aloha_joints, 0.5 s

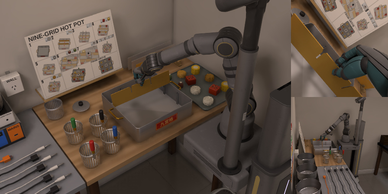R joints -55 9 -23 115 -48 32 68, 471 191 150, 8 -11 -99, 100 1 8, 0, tips 12 34 104, 19 45 105, 5 43 106. Torso joints 519. Base. Camera -623 900 1109, 65 -44 -62, -58 -81 -3
[-0.968, 0.163, -0.394, 2.009, -0.830, 0.550, 1.178, 0.00, 0.012, 0.034, 0.104, 0.019, 0.045, 0.105, 0.005, 0.043, 0.106, 0.519, 0.000, 0.000, 0.000]

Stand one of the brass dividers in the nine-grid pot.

[-0.934, 0.185, -0.393, 2.008, -0.814, 0.476, 1.118, 0.00, 0.012, 0.048, 0.099, 0.018, 0.040, 0.102, 0.004, 0.035, 0.101, 0.519, 0.000, 0.000, 0.000]
